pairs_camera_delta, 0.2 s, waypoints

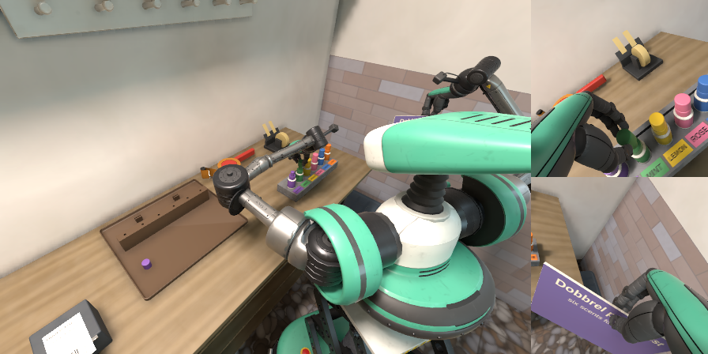R 590 -212 866, -1 77 63, -1 -63 77, 0, tips 15 39 124, 22 52 126, 6 52 125, -10 43 56, -22 42 51. L 146 -66 989, 13 65 74, 58 56 -59, 17, tips 15 -29 124, 24 -62 125, 6 -60 125, -10 -43 56, -22 -42 51. Base. Camera 717, 2 -77 -63

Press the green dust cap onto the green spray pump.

R: position x=+0 y=+0 z=+0 thumb thumb_x=+2 thumb_y=+21 thumb_z=-9 index index_x=-2 index_y=-13 index_z=-5 middle middle_x=+0 middle_y=-8 middle_z=-4 ring ring_x=+0 ring_y=-1 ring_z=+0 little little_x=+0 little_y=+0 little_z=+0 | L: position x=-1 y=+4 z=+5 rotation rx=-0.2 ry=-0.7 rz=+0.9 grip=-15 thumb thumb_x=+1 thumb_y=-16 thumb_z=-4 index index_x=-1 index_y=+8 index_z=-2 middle middle_x=+0 middle_y=+8 middle_z=-3 ring ring_x=+0 ring_y=+0 ring_z=+0 little little_x=+0 little_y=+0 little_z=+0 | base forward=+0 left=+0 turn_left=+0.0
